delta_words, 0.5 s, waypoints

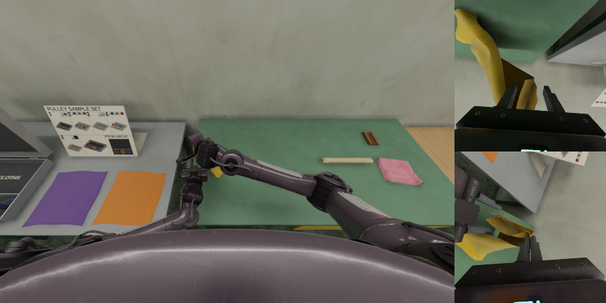R -129 523 398, -34 61 71, -42 -78 47, 2. L -149 654 381, -6 29 95, -100 0 -7, 55. Base. Head 0 56. Camera 1642, 0 83 56, 100 0 0

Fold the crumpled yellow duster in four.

R right 0 close 2 L left 2 down 5 away 15 tipaway 0 B500500500
